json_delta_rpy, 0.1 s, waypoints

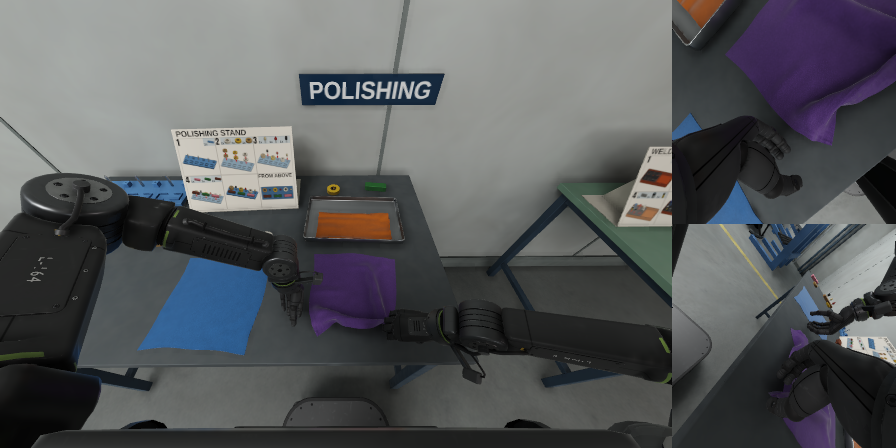R 292 -155 51, 21 -1 -98, 9 100 1, 26, tips 13 20 104, 18 58 105, 3 59 106, -10 59 102, -23 60 92. L 335 101 49, -69 2 -72, -72 3 69, 30, tips 13 -18 105, 18 -60 105, 3 -60 105, -10 -61 102, -23 -62 92. Base. Head 0 48. Camera 132 -1 628, 67 0 -74, 0 -100 0

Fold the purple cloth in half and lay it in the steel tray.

{"right": {"position": {"x": 6.2, "y": -3.1, "z": 9.4}, "rotation": {"roll": 0.8, "pitch": 1.4, "yaw": -4.6}, "grip": 0.33, "thumb": {"thumb_x": -0.2, "thumb_y": -0.7, "thumb_z": -0.6}, "index": {"index_x": -0.2, "index_y": 1.0, "index_z": 0.3}, "middle": {"middle_x": 0.0, "middle_y": 0.1, "middle_z": 0.0}, "ring": {"ring_x": -0.1, "ring_y": -0.3, "ring_z": 0.2}, "little": {"little_x": -0.3, "little_y": -0.2, "little_z": 0.1}}, "left": {"position": {"x": 7.7, "y": 1.8, "z": 9.5}, "rotation": {"roll": 0.1, "pitch": -3.7, "yaw": 0.0}, "thumb": {"thumb_x": 0.3, "thumb_y": 0.2, "thumb_z": -0.1}, "index": {"index_x": 0.0, "index_y": -0.1, "index_z": 0.0}, "middle": {"middle_x": -0.2, "middle_y": 0.3, "middle_z": 0.2}, "ring": {"ring_x": -0.2, "ring_y": 0.0, "ring_z": -0.2}, "little": {"little_x": -0.2, "little_y": 0.3, "little_z": 0.1}}, "base": {"forward": 0.3, "left": 0.0, "turn_left": 0.0}, "head": {"pan": -0.5, "tilt": -0.1}}
